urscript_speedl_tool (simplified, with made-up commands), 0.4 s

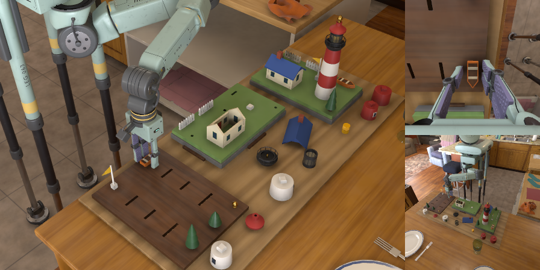R -145 955 951, 0 100 0, -75 0 66, 39. Base. Camera 996, 0 68 74, 100 0 0

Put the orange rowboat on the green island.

speedl(in_tool([0.000, 0.000, 0.000, 0.00, 0.00, 0.00]), a=5)
rq_move(220)
set_base([0.000, 0.000, 0.000])
